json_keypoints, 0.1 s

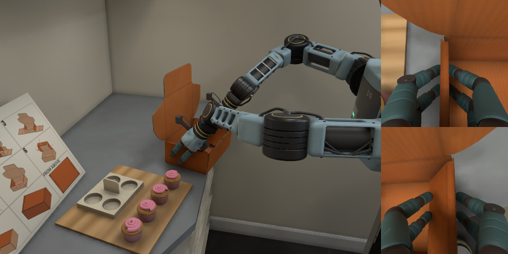R 586 -173 907, 54 1 -84, -22 -97 -15, 34, tips 19 -26 130, 19 25 130, -19 27 130, -19 -29 131. L 646 25 901, 56 -13 -82, -22 -97 0, 2, tips 19 9 130, 19 -10 131, -19 -9 130, -19 9 130. Base. Camera 408 899 1463, 20 -87 -45, -97 -24 3
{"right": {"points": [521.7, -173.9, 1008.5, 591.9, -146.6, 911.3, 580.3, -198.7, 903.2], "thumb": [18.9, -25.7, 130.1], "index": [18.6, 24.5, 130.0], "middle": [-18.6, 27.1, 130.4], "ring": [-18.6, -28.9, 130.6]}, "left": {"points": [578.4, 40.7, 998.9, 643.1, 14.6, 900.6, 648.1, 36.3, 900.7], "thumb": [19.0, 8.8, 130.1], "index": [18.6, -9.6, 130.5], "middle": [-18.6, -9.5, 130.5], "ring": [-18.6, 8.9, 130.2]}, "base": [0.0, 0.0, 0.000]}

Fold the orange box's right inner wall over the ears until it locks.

{"right": {"points": [521.4, -168.8, 1002.5, 594.8, -155.0, 906.0, 585.1, -197.7, 902.6], "thumb": [19.0, -22.8, 129.4], "index": [18.6, 17.6, 128.1], "middle": [-18.6, 18.7, 128.5], "ring": [-18.6, -18.5, 128.6]}, "left": {"points": [578.4, 41.0, 998.9, 643.2, 15.5, 900.6, 647.7, 35.0, 900.6], "thumb": [18.6, -20.3, 111.3], "index": [18.6, 32.5, 92.6], "middle": [-18.6, 32.4, 94.1], "ring": [-18.6, -31.4, 97.0]}, "base": [-0.2, 0.0, 0.000]}
